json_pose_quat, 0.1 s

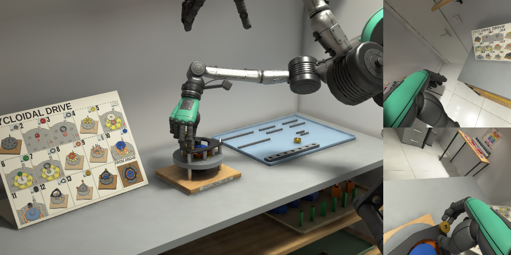R 587 -256 931, 1 -1 -100, 34 94 0, 29, tips 15 24 125, 24 69 125, 6 69 125, -10 41 65, -21 39 59. L 540 188 1366, 0 1 -100, -100 0 0, 96, tips 15 12 123, 21 -106 124, 4 -106 125, -13 -107 122, -28 -104 102. Base. Camera 624 1385 1572, -3 -94 -34, -100 3 0
{"right": {"position": [0.587, -0.256, 0.931], "rotation": [0.005, 0.170, 0.985, -0.002], "gripper": 0.029, "thumb": [0.015, 0.024, 0.125], "index": [0.024, 0.069, 0.125], "middle": [0.006, 0.069, 0.125], "ring": [-0.010, 0.041, 0.065], "little": [-0.021, 0.039, 0.059]}, "left": {"position": [0.540, 0.188, 1.366], "rotation": [0.002, -0.707, 0.707, 0.002], "gripper": 0.096, "thumb": [0.015, 0.012, 0.123], "index": [0.021, -0.106, 0.124], "middle": [0.004, -0.106, 0.125], "ring": [-0.013, -0.107, 0.122], "little": [-0.028, -0.104, 0.102]}, "base": [0.000, 0.000, 0.000]}

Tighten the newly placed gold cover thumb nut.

{"right": {"position": [0.587, -0.255, 0.932], "rotation": [0.004, 0.078, 0.997, 0.001], "gripper": 0.030, "thumb": [0.015, 0.025, 0.125], "ring": [-0.010, 0.041, 0.066]}}
